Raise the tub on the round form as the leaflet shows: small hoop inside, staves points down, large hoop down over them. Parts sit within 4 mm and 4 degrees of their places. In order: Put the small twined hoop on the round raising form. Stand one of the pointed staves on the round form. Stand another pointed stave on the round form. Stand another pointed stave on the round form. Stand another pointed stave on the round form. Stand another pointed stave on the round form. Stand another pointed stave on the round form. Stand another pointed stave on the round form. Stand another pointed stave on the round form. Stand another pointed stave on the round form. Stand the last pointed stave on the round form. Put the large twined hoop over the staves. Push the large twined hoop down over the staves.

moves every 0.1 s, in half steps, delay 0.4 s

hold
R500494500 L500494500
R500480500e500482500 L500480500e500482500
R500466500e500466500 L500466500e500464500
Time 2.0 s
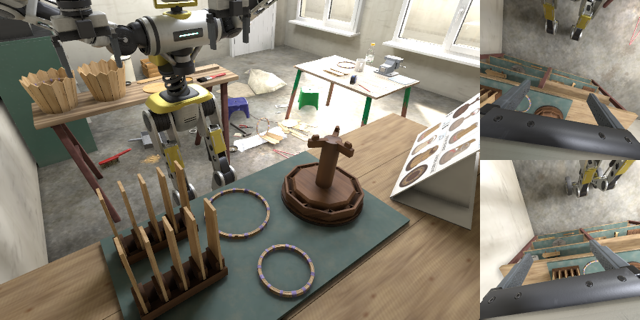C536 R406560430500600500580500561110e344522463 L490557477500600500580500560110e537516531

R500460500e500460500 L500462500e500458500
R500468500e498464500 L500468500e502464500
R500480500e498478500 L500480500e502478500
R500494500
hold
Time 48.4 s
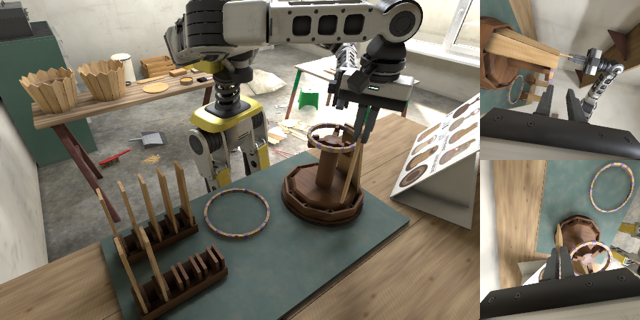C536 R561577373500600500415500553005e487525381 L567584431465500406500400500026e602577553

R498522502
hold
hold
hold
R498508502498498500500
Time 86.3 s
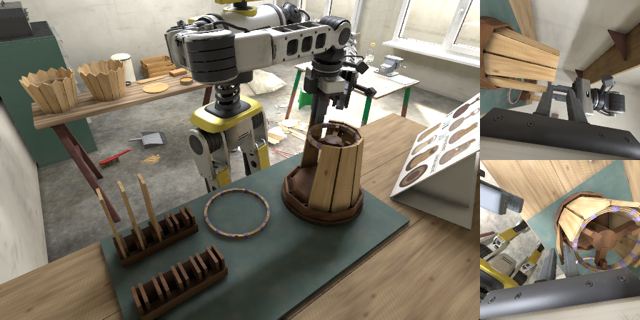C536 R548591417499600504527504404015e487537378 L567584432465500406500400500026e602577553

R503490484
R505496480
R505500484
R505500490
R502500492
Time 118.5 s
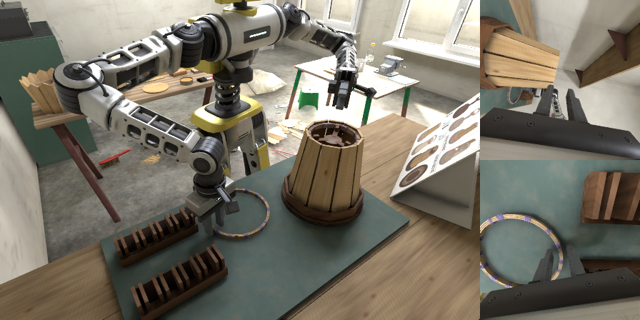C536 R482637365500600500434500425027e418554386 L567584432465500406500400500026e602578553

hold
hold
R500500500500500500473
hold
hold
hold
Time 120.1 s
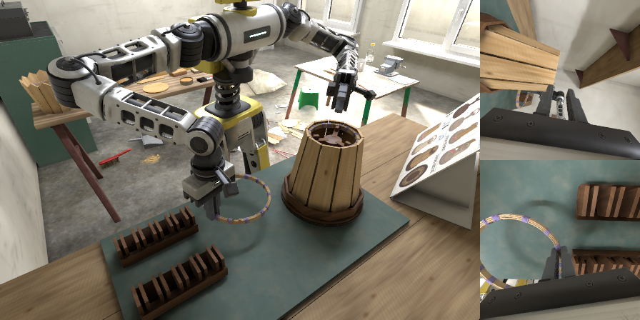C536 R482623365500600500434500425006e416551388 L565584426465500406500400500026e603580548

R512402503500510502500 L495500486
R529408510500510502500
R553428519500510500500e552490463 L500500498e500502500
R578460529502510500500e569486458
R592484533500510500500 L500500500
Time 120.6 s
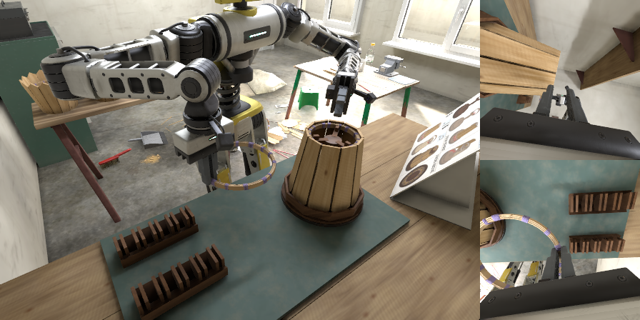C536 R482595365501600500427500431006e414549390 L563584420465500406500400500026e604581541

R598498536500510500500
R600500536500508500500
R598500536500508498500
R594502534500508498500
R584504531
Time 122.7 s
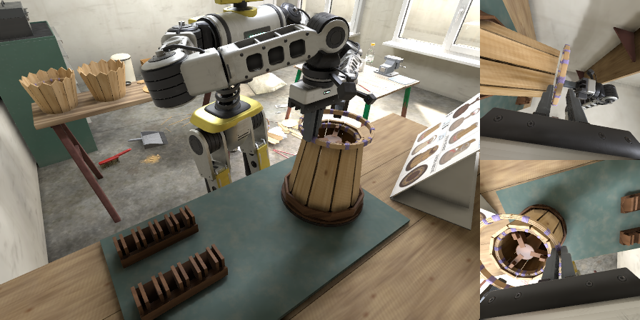C536 R537584385500600499417499444006e468545373 L562583418465500406500400500026e604583538

hold
L500500500500500500474
hold
hold
hold
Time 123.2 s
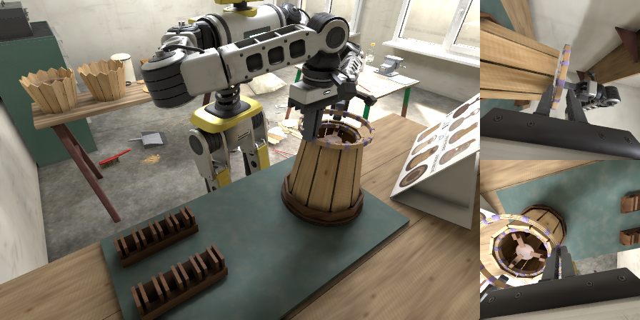C536 R537584385500600499417499444006e468545373 L561583415465500406500400499026e604583535

hold
hold
R500500500500500500516
hold
hold
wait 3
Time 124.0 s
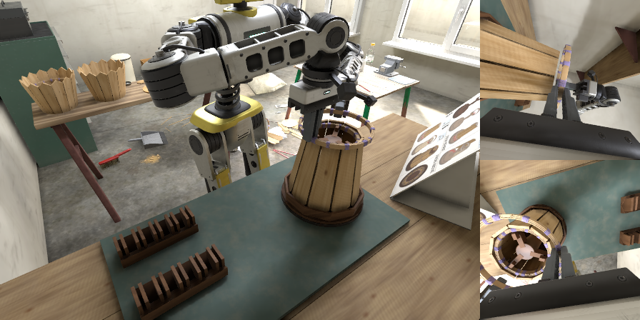C536 R537584385500600500417500444006e468545373 L561583415465501406500400499010e604583535

R500496500
R500486500
R502474500 L500504502
R502466500e502476502 L500514502
R500468500e496472502 L500520500
R498478500e496478502 L500518500
R500488500e498484502 L500512500
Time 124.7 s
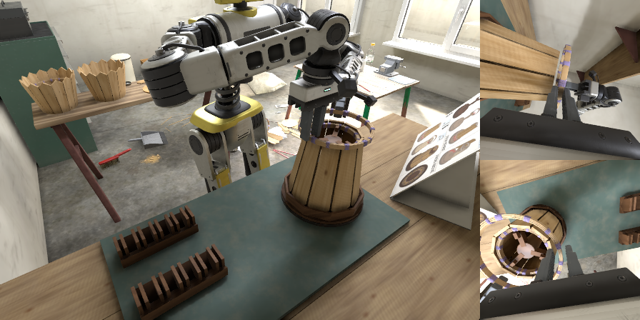C536 R537582385500600499417499444022e468545373 L561583415465501406500400499010e604583535

R500492500 L500508500
hold
hold
hold
hold
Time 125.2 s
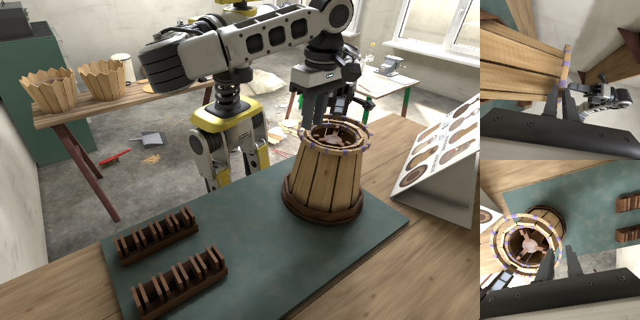C536 R537576385500600500417500444022e468539373 L561587415465501406500400499010e603586535

L500512498498500500500
L500524498
L500534498
L500538500
L500538500
L500536500
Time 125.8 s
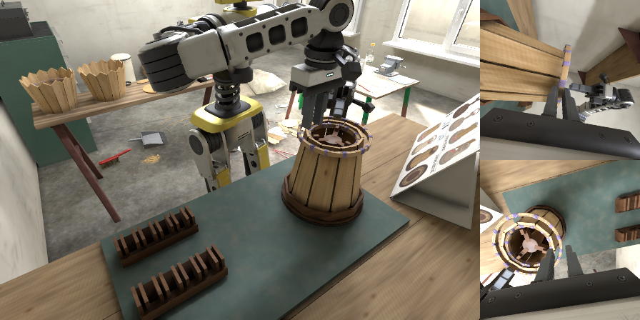C536 R537576385500600500417500444022e468538373 L561589415465500406500400500010e602587535

L500532500
L500524500
L500518500
L500514500
L500510500
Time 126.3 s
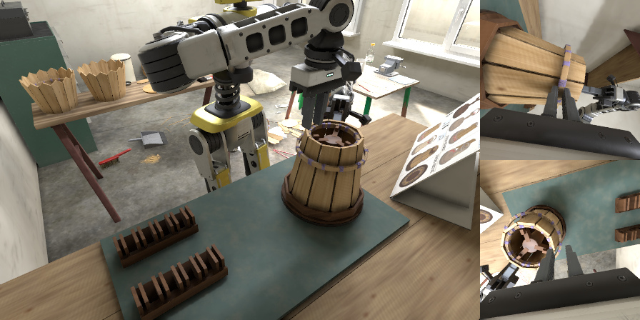C536 R537576385500600500417499444022e468538373 L561599415465500406500400500010e598592536

L500508500
hold
L500502500
L500502500
L500502500500500500514
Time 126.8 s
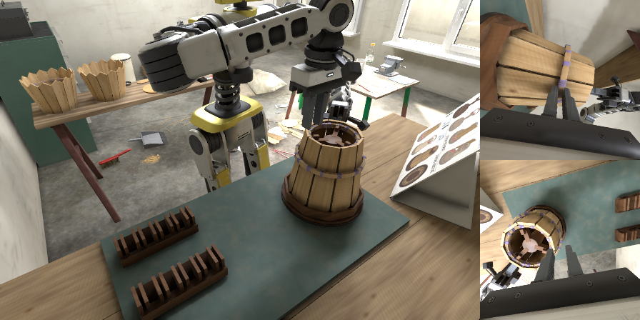C536 R537576385500600500417499444022e468538373 L561604415465500406500400500010e596595536

hold
hold
hold
hold
hold
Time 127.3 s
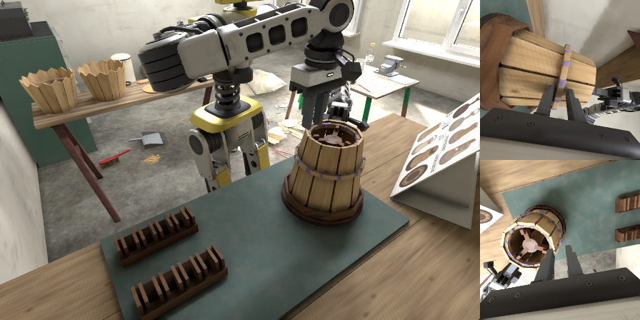C536 R537576385500600500417499444022e468538373 L561604415465500406500400500024e596595536

R493498484 L505500514
R484494463 L512500531
R477492447 L516500541
R472492434 L515500545
R468492426 L517500547
R466490424 L517500545
R466490426500500500500 L514500537
R470490432 L508498529e492494528
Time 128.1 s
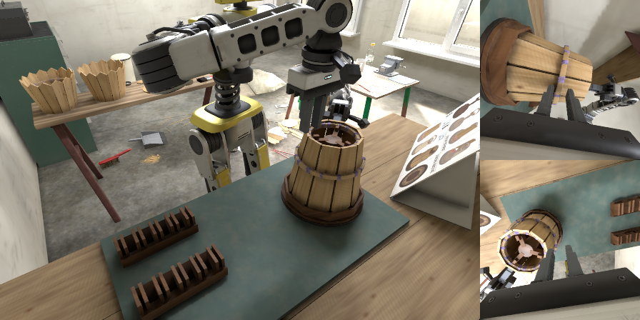C536 R534575378500600500417500444022e465539373 L563604421465500406500400500024e596593542

R477494449 L505500516
R486496467 L504500506
R493498482 L502500502
hold
hold
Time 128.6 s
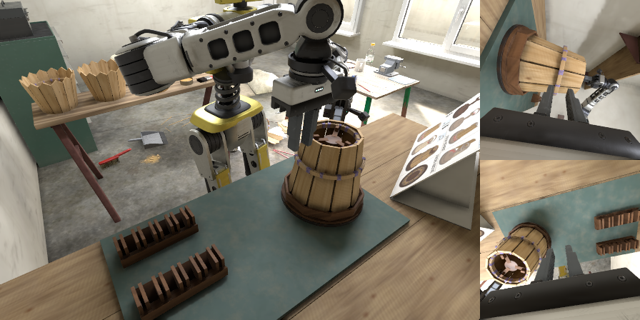C536 R525572358500600500417500444022e458539373 L567604432465500406500400500024e596589553

R500500500
hold
hold
hold
hold
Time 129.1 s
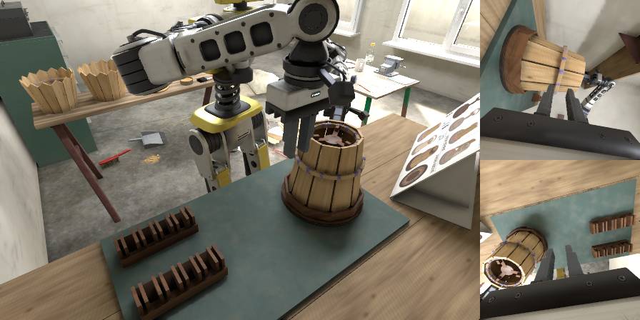C536 R523572353500600500417500444022e457539373 L567604433465500406500400500024e595589554

hold
hold
hold
hold
hold
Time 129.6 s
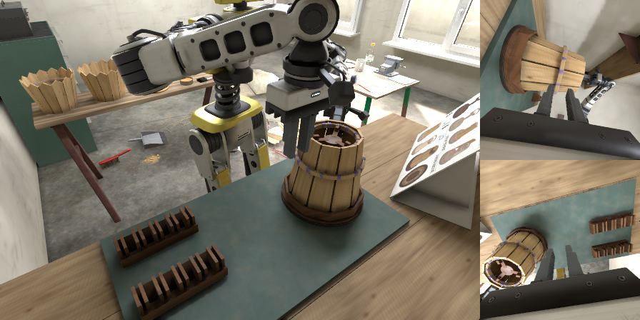C536 R523572353500600500417500444022e457539373 L567604433465500406500400500024e595589554

done
